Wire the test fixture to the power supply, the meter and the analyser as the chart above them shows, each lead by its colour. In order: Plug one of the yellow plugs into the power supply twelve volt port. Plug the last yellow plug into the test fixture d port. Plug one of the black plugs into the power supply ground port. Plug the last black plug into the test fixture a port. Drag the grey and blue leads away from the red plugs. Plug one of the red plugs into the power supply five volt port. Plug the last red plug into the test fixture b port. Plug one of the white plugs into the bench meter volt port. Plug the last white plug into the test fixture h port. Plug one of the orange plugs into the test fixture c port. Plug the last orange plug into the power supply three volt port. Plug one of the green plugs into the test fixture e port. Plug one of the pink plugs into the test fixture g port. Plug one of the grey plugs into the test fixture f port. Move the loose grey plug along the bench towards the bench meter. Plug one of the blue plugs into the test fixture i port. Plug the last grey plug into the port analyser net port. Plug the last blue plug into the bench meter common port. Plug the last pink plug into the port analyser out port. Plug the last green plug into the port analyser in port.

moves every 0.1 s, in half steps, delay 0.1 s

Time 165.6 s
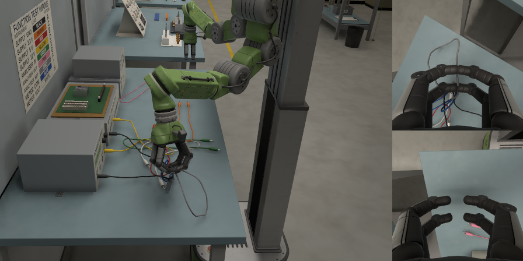C530 R499674747500600500506500400020t518482631i518518630m482518630r482482630e537619680 L493663475516596475415501448000t518504631i518495631m482495629r482505629e535618545

hold
hold
hold
hold
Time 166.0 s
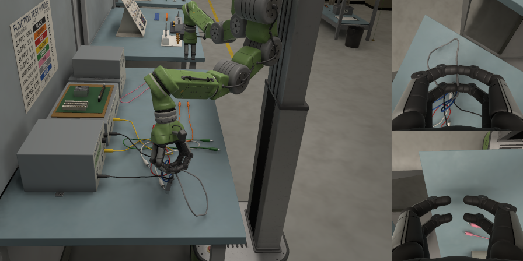C530 R499674747500600500506500400020t518482631i518518630m482518630r482482630e537619680 L493663475516596475415501448000t518504631i518495631m482495629r482505629e535618545

hold
hold
hold
hold
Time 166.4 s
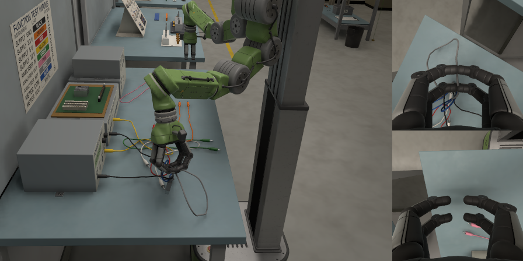C530 R499674747500600500506500400020t518482631i518518630m482518630r482482630e537619680 L493663475516596475415501448000t518504631i518495631m482495629r482505629e535618545

hold
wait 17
L517496491500498500500
L531494483500494500500
L541492477500492500500
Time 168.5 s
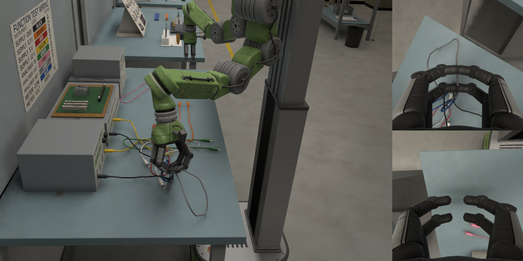C530 R499674747500600500506500400020t518482631i518518630m482518630r482482630e537619680 L495663474516596475415501447000t518504631i518495631m482495629r482505629e535618545

L543492476500492500500
L543492476500492500500
L543492476500490500500
L543490476500490500500
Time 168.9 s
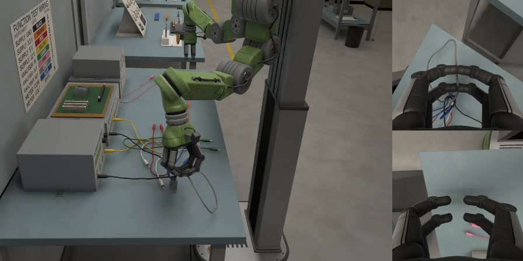C530 R499674747500600500506500400020t518482631i518518630m482518630r482482630e537619680 L503662469518596477419501442000t518504631i518495631m482495629r482505629e537617544

L543490476500492500500
L543492476500492500500
L542492475500492500500
L542492475500490500500
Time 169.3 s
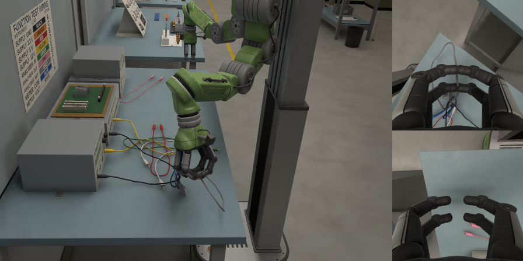C530 R499674747500600500506500400020t518482631i518518630m482518630r482482630e537619680 L512660464519596478422501437000t518504631i518495631m482495629r482505629e539617542

L542492475500490500500
L541492477500492500500
L536492481498494499500
L522494490498496499500
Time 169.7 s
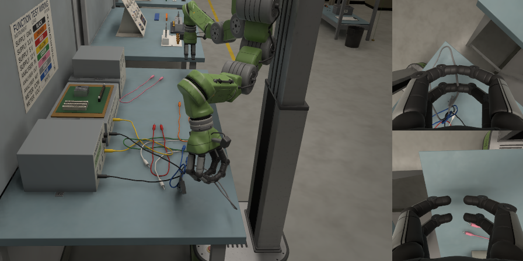C530 R499674747500600500506500400020t518482631i518518630m482518630r482482630e537619680 L519659460520596479426501433000t518504631i518495631m482495629r482505629e540616540

L511498497
hold
hold
hold
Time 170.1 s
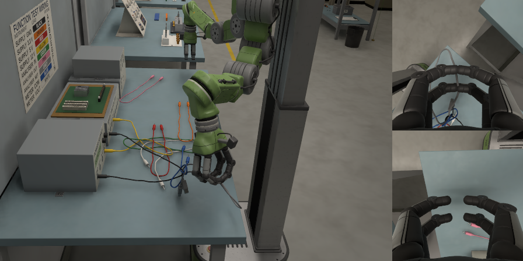C530 R499674747500600500506500400020t518482631i518518630m482518630r482482630e537619680 L522659458521596479427501431000t518504631i518495631m482495629r482505629e541616539

hold
hold
hold
hold
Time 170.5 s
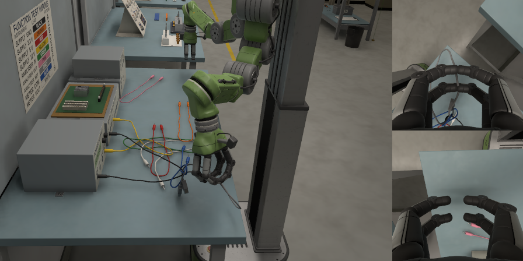C530 R499674747500600500506500400020t518482631i518518630m482518630r482482630e537619680 L522659458521596479427501431000t518504631i518495631m482495629r482505629e541616540

hold
hold
hold
hold
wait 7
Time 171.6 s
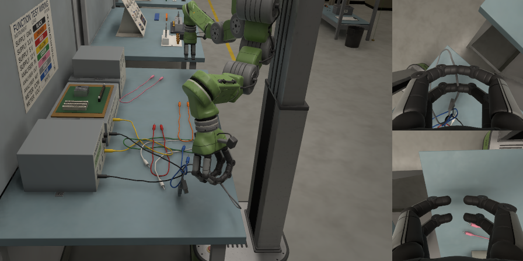C530 R499674747500600500506500400020t518482631i518518630m482518630r482482630e537619680 L522659458521596479427501431000t518504631i518495631m482495629r482505629e541616539

hold
hold
hold
hold
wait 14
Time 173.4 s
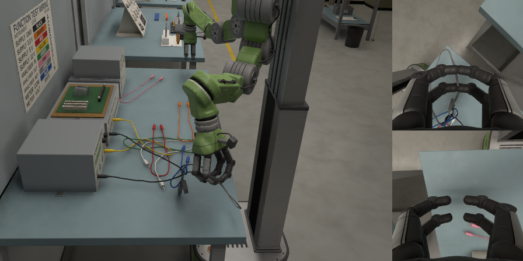C530 R499674747500600500506500400020t518482631i518518630m482518630r482482630e537619680 L522659458521596479427501431000t518504631i518495631m482495629r482505629e541616539

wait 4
L514494492501496503500
L525490484502494504500
L533488479502492504500
L535488479503492502500
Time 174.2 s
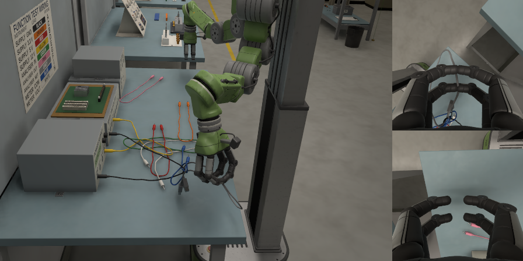C530 R499674747500600500506500400020t518482631i518518630m482518630r482482630e537619680 L524658457520596480429500430000t518504631i518495631m482495629r482505629e541615538

L537488480505492503500
L537486480504492505500
L537486480502492504500
L537486480502492504500
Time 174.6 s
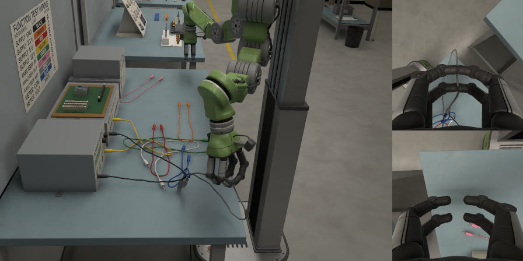C530 R499674747500600500506500400020t518482631i518518630m482518630r482482630e537619680 L532655452518597484434500425000t518504631i518495631m482495629r482505629e543613533

L537486480502490504500
L536488481502490504500
L533488482502492504500
L531488483502494504500
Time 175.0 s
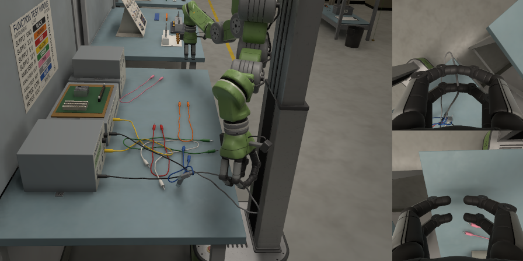C530 R499674747500600500506500400020t518482631i518518630m482518630r482482630e537619680 L539653448517598487439500421000t518504631i518495631m482495629r482505629e545610528

L519492490
hold
hold
hold
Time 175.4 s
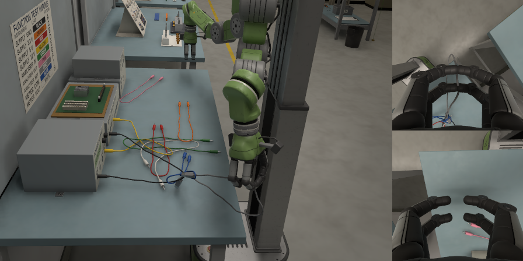C530 R499674747500600500506500400020t518482631i518518630m482518630r482482630e537619680 L542651446516598489440500420000t518504631i518495631m482495629r482505629e545609527

hold
hold
hold
hold
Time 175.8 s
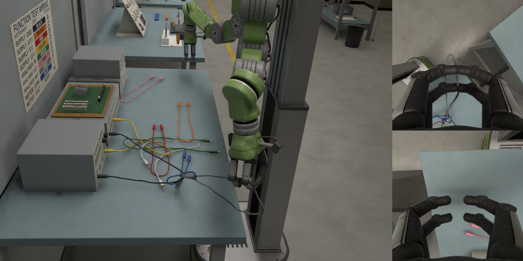C530 R499674747500600500506500400020t518482631i518518630m482518630r482482630e537619680 L542651446516598489440500420000t518504631i518495631m482495629r482505629e545609527

hold
hold
hold
hold
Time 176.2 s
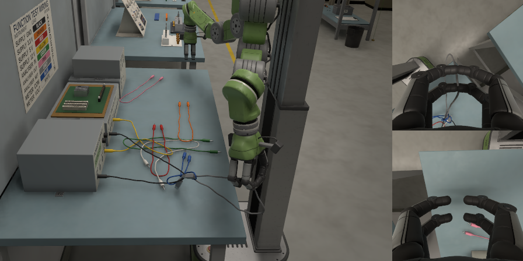C530 R499674747500600500506500400020t518482631i518518630m482518630r482482630e537619680 L542651446516598489440500420000t518504631i518495631m482495629r482505629e545609527

hold
hold
hold
hold
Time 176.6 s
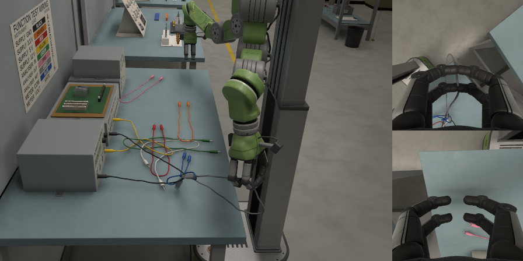C530 R499674747500600500506500400020t518482631i518518630m482518630r482482630e537619680 L542651446516598489440500420000t518504631i518495631m482495629r482505629e545609527

hold
hold
hold
hold
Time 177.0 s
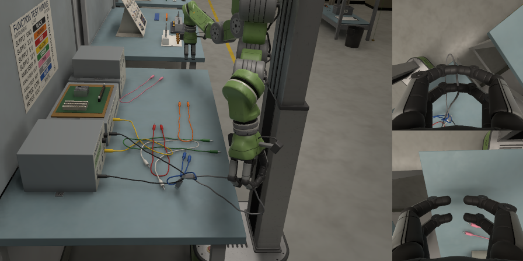C530 R499674747500600500506500400020t518482631i518518630m482518630r482482630e537619680 L542651446516598489440500420000t518504631i518495631m482495629r482505629e545609527

hold
hold
hold
hold
hold
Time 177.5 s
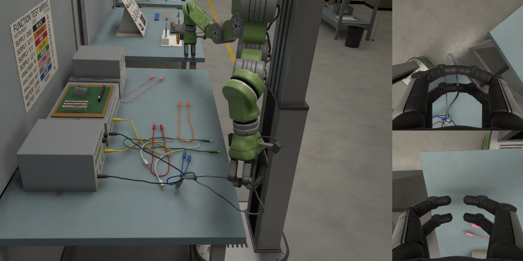C530 R499674747500600500506500400020t518482631i518518630m482518630r482482630e537619680 L542651446516598489440500420000t518504631i518495631m482495629r482505629e545609527

hold
hold
hold
hold
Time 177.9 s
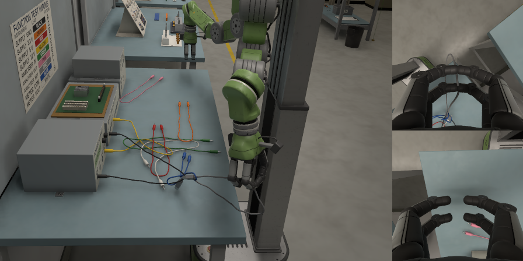C530 R499674747500600500506500400020t518482631i518518630m482518630r482482630e537619680 L542651446516598489440500420000t518504631i518495631m482495629r482505629e545609527

hold
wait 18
L511490497502496504500
L521480496504494505500
L529472494505492507500
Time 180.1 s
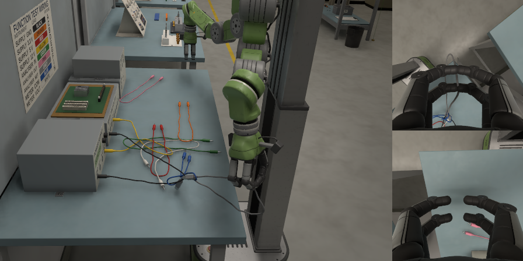C530 R499674747500600500506500400020t518482631i518518630m482518630r482482630e537619680 L543650446515598490441500419000t518504631i518495631m482495629r482505629e546608525

L531472495505492507500
L533468494505490507500
L533470496505490507500
L531470495504492509500
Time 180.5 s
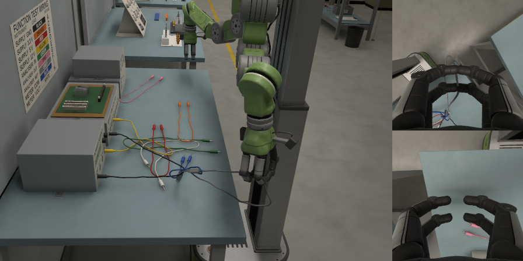C530 R499674747500600500506500400020t518482631i518518630m482518630r482482630e537619680 L549645445510599494447501416000t518504631i518495631m482495629r482505629e549603522

L531470495506492510500
L531470495507492508500
L531470495505492507500
L531474495503492506500
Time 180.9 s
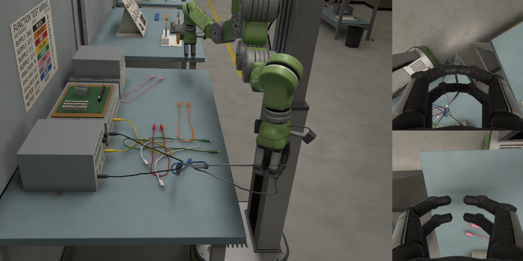C530 R499674747500600500506500400020t518482631i518518630m482518630r482482630e537619680 L555639444504600498451501413000t518504631i518495631m482495629r482505629e553597518

L525476496503492506500
L517484498501496505500
L507492500501498503500
hold
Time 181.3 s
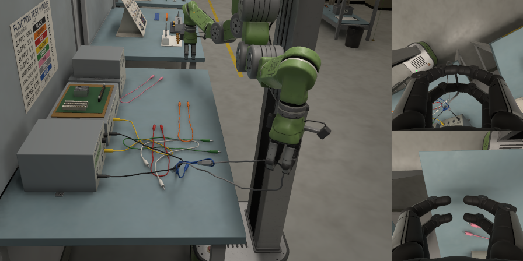C530 R499674747500600500506500400020t518482631i518518630m482518630r482482630e537619680 L559635443500600500455500411000t518504631i518495631m482495629r482505629e555594517

hold
hold
hold
hold
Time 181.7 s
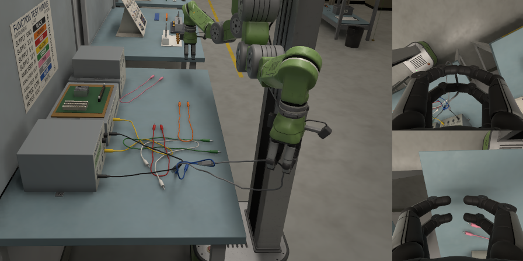C530 R499674747500600500506500400020t518482631i518518630m482518630r482482630e537619680 L558635443500600500455500411000t518504631i518495631m482495629r482505629e555594516

hold
hold
hold
hold
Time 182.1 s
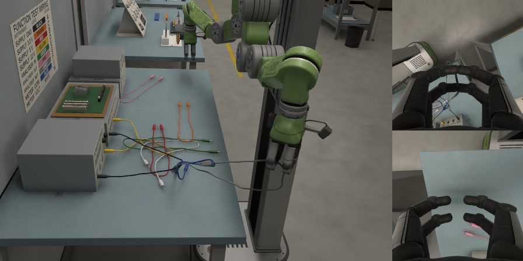C530 R499674747500600500506500400020t518482631i518518630m482518630r482482630e537619680 L559635443500600500455500411000t518504631i518495631m482495629r482505629e555594516

hold
hold
hold
hold
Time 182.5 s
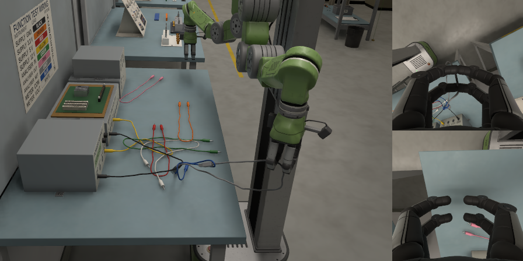C530 R499674747500600500506500400020t518482631i518518630m482518630r482482630e537619680 L558635443500600500455500411000t518504631i518495631m482495629r482505629e555594516

hold
hold
hold
hold
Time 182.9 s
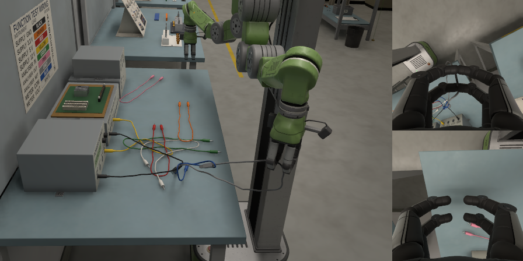C530 R499674747500600500506500400020t518482631i518518630m482518630r482482630e537619680 L559635443500600500455500411000t518504631i518495631m482495629r482505629e555594516

hold
hold
hold
hold
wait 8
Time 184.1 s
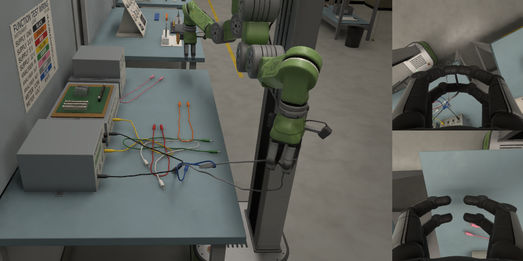C530 R499674747500600500506500400020t518482631i518518630m482518630r482482630e537619680 L559635443500600500455500411000t518504631i518495631m482495629r482505629e555594516

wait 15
L514492492500494500500
L524484482500486500500
L532480477500482500500
L534480473500482500500
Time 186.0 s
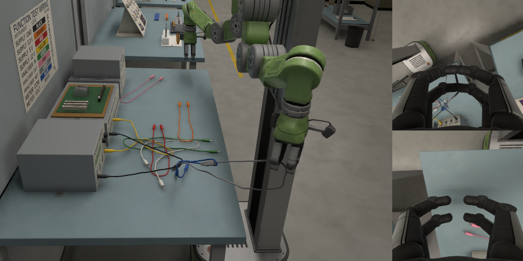C530 R499674747500600500506500400020t518482631i518518630m482518630r482482630e537619680 L561633441500600501461501408000t518504631i518495631m482495629r482505629e556592513

L536478472499480502500
L537476471499480502500m500529475
L536476472500482500500
L534480476500484500500
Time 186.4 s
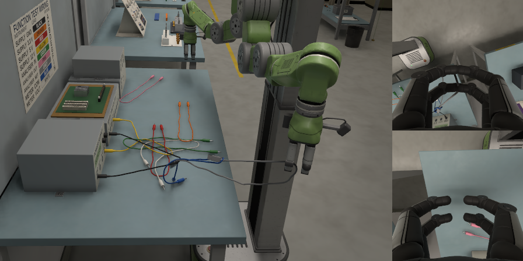C530 R499674747500600500506500400020t518482631i518518630m482518630r482482630e537619680 L567629435500600501473501404000t518504631i518495631m482495629r482504629e559589507

L525486484498488499500
hold
hold
hold
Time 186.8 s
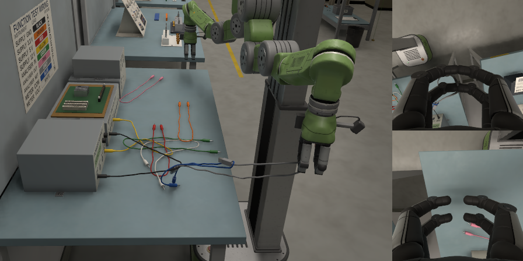C530 R500674747500600500507500400020t518482631i518518630m482518630r482482630e537619680 L571628432500600500480500402000t518504631i518495631m482495629r482504629e561587505

hold
hold
hold
hold
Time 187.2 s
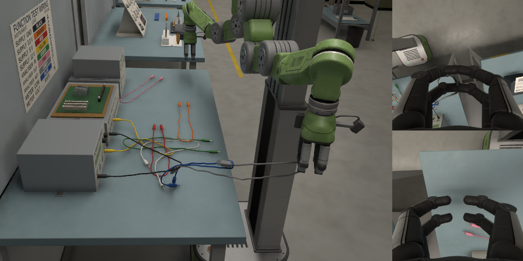C530 R499674747500600500506500400020t518482631i518518630m482518630r482482630e537619680 L571627433500600500480500402000t518504631i518495631m482495629r482504629e561588505

hold
hold
hold
hold
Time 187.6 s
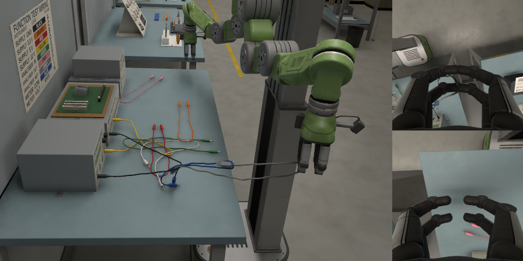C530 R499674747500600500506500400020t518482631i518518630m482518630r482482630e537619680 L571628432500600500480500402000t518504631i518495631m482495629r482504629e560588505

hold
hold
hold
hold
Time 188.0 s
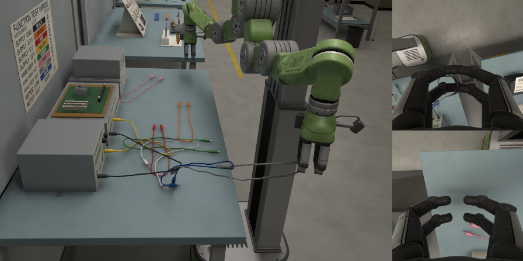C530 R499674747500600500506500400020t518482631i518518630m482518630r482482630e537619680 L571627432500600500480500402000t518504631i518495631m482495629r482504629e560588505

hold
hold
hold
hold
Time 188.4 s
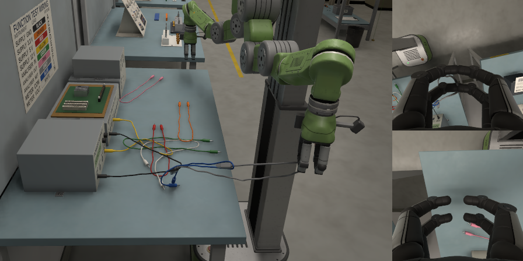C530 R499674747500600500506500400020t518482631i518518630m482518630r482482630e537619680 L571627432500600500480500402000t518504631i518495631m482495629r482504629e560588505

hold
hold
hold
hold
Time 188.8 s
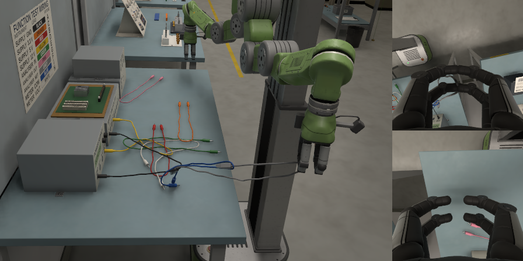C530 R499674747500600500506500400020t518482631i518518630m482518630r482482630e537619680 L571627432500600500480500402000t518504631i518495631m482495629r482504629e560588505

hold
hold
hold
hold
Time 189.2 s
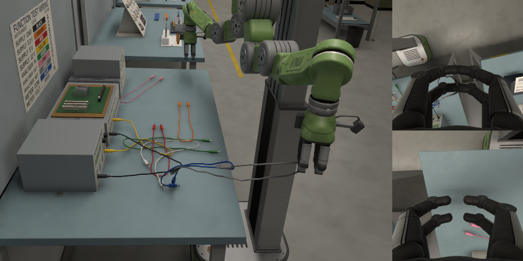C530 R499674747500600500506500400020t518482631i518518630m482518630r482482630e537619680 L571627432500600500480500402000t518504631i518495631m482495629r482504629e560588505

hold
hold
hold
hold
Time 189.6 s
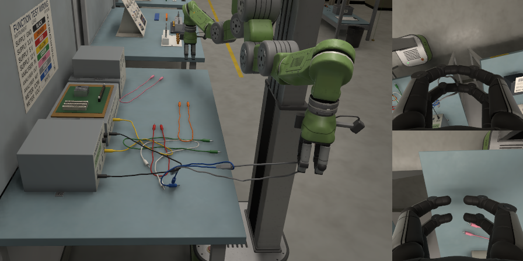C530 R499674747500600500506500400020t518482631i518518630m482518630r482482630e537619680 L571627432500600500480500402000t518504631i518495631m482495629r482504629e560588505

hold
hold
hold
hold
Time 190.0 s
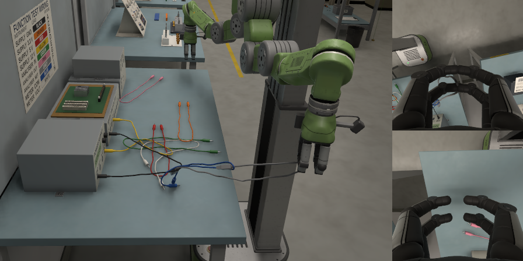C530 R499674747500600500506500400020t518482631i518518630m482518630r482482630e537619680 L571627432500600500480500402000t518504631i518495631m482495629r482504629e560588505

hold
hold
hold
hold
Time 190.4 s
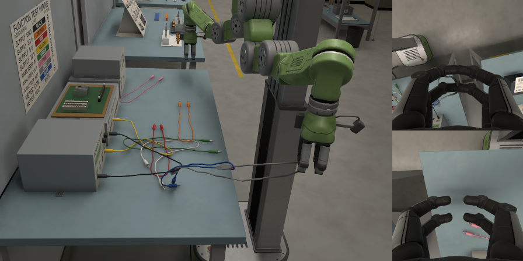C530 R499674747500600500506500400020t518482631i518518630m482518630r482482630e537619680 L571627432500600500480500402000t518504631i518495631m482495629r482504629e560588505

hold
hold
hold
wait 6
L510490494
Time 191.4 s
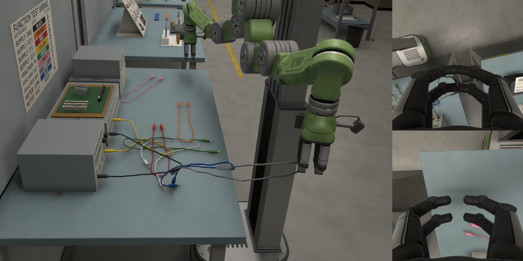C530 R499674747500600500506500400020t518482631i518518630m482518630r482482630e537619680 L571627432500600500480500402000t518504631i518495631m482495629r482504629e560588505

L520482486
L524476482
L527476481
L528476479
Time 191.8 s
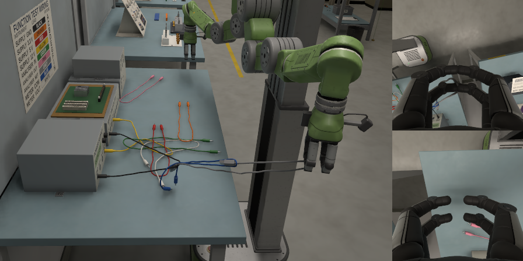C530 R499674747500600500506500400020t518482631i518518630m482518630r482482630e537619680 L575624429500600501480501402000t518504631i518495631m482495629r482504629e563583501

L528474479499500502500
L527474481
L526476483
L520482489
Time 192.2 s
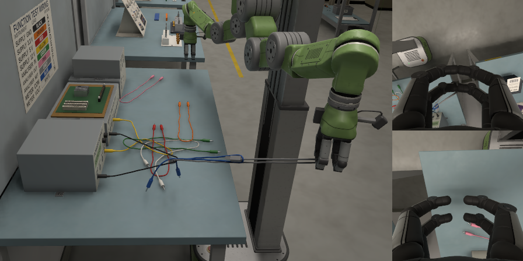C530 R499674747500600500506500400020t518482631i518518630m482518630r482482630e537619680 L578620426500600501480501402000t518504631i518495631m482495630r482504629e565580498

hold
Lm500530474
hold
hold
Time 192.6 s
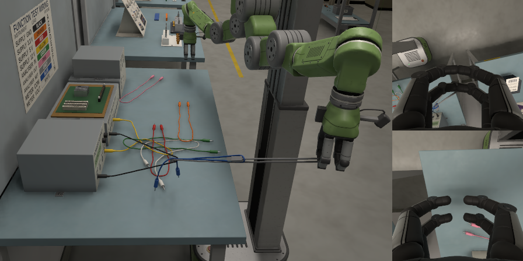C530 R499674747500600500506500400020t518482631i518518630m482518630r482482630e537619680 L579619425500600500479500402000t518504631i518495631m482494630r482504630e565578497

hold
Lm500530473
hold
hold
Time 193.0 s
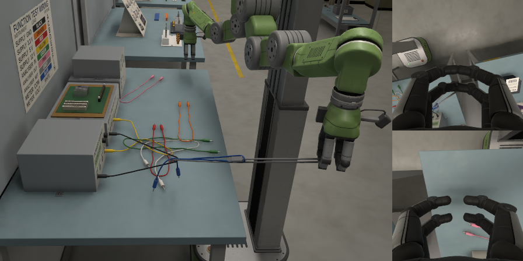C530 R499674747500600500506500400020t518482631i518518630m482518630r482482630e537619680 L579620425500600500480500402000t518504631i518495631m482494630r482504630e565578497

hold
hold
hold
hold
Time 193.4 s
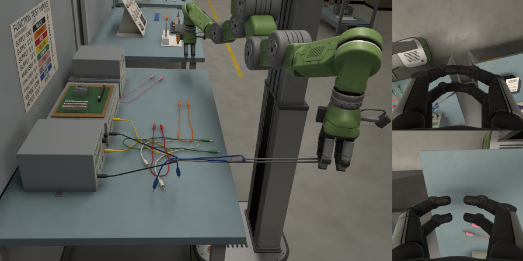C530 R499674747500600500506500400020t518482631i518518630m482518630r482482630e537619680 L579620425500600500480500402000t518504631i518495631m482494630r482504630e565578497

hold
hold
hold
hold
hold
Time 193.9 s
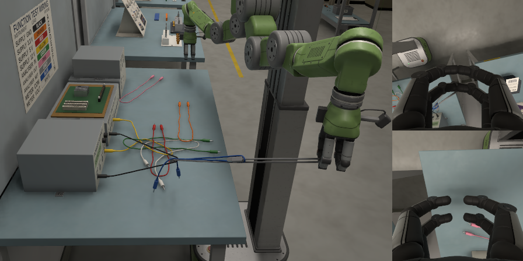C530 R499674747500600500506500400020t518482631i518518630m482518630r482482630e537619680 L579620425500600500480500402000t518504631i518495631m482494630r482504630e565578497

hold
hold
hold
hold
hold
